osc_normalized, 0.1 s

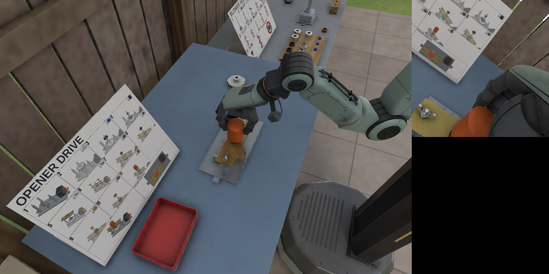R 522 196 163, 0 0 -100, 100 -1 0, 42, tips 20 26 148, 31 87 150, 8 87 149, -13 49 73. Camera 366 686 778, 29 -54 -79, -91 -42 -4

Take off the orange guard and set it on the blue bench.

[0.003, 0.011, 0.112, 0.000, 0.000, 0.000, 0.53, -0.001, -0.003, 0.006, 0.000, 0.000, 0.000, 0.000, 0.000, 0.000, 0.000, 0.006, -0.006]
